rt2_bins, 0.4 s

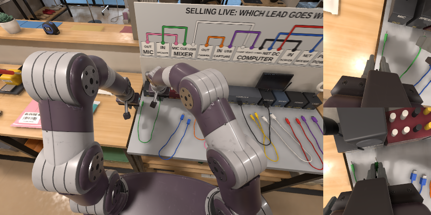R 533 73 71, 34 0 -94, 1 -100 0, 10. L 455 201 81, 34 1 -94, 1 -100 0, 20. Base. Camera 18 9 653, 61 7 -79, 11 -99 0

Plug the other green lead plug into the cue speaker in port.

0 127 97 130 129 128 128 255 178 112 114 128 128 128 201 128 128 128
